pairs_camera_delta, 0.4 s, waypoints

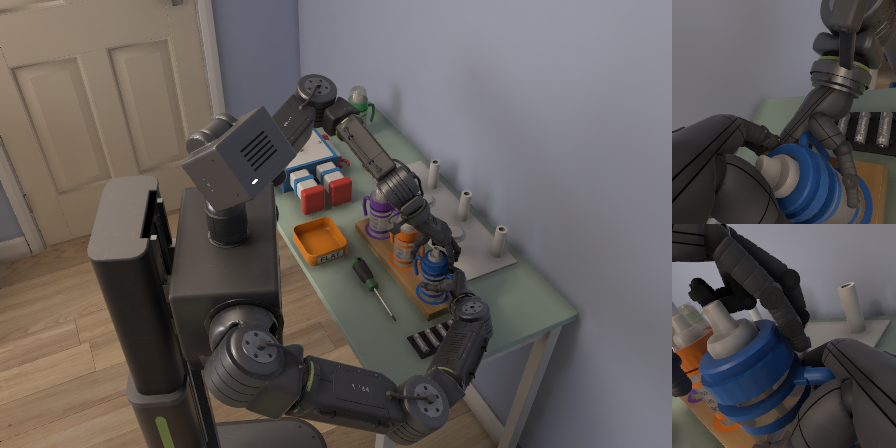R 221 123 1465, -68 -9 72, 66 -50 56, 49, tips 13 10 104, 17 69 105, 4 72 105, -11 73 103, -23 69 92. L 216 78 1427, -3 73 68, -97 -18 15, 73, tips 13 3 105, 20 -83 106, 5 -82 105, -8 -34 55, -18 -32 50. Base. Camera 1147, 0 -74 -67

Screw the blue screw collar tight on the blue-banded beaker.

R: position x=+0 y=+0 z=+0 rotation rx=+0.1 ry=+0.0 rz=+0.1 grip=-15 thumb thumb_x=+0 thumb_y=+28 thumb_z=-6 index index_x=+0 index_y=-11 index_z=-1 middle middle_x=+0 middle_y=-9 middle_z=-1 ring ring_x=+1 ring_y=-5 ring_z=+0 little little_x=+0 little_y=-2 little_z=+0 | L: position x=+4 y=+3 z=-6 rotation rx=-0.4 ry=-33.2 rz=-31.0 grip=-11 thumb thumb_x=+0 thumb_y=-8 thumb_z=+0 index index_x=+0 index_y=-1 index_z=+0 middle middle_x=+0 middle_y=+9 middle_z=+0 ring ring_x=+0 ring_y=+0 ring_z=+0 little little_x=+0 little_y=+0 little_z=+0 | base forward=+0 left=+0 turn_left=+0.0
